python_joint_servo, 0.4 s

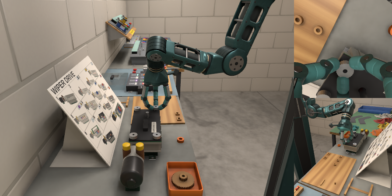R joints -33 11 98 -43 -111 -95, 406 129 959, 0 0 -100, -38 93 0, 19, tips 0 -14 152, 16 9 151, -17 10 151. Torso joints 832. Base. Camera 124 873 1329, 36 -85 -39, -92 -39 -2
arm.servo_j([-0.576, 0.189, 1.714, -0.743, -1.945, -1.653])
arm.gripper.move(0.019)
arm.move_thumb(0.000, -0.014, 0.152)
arm.move_index(0.016, 0.009, 0.151)
arm.move_middle(-0.017, 0.010, 0.151)
torso.move(0.832)
base.move(0.000, 0.000, 0.000)

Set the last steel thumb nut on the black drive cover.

arm.servo_j([-0.577, 0.194, 1.712, -0.744, -1.947, -1.653])
arm.gripper.move(0.018)
arm.move_thumb(0.000, -0.015, 0.152)
arm.move_index(0.016, 0.009, 0.152)
arm.move_middle(-0.018, 0.010, 0.152)
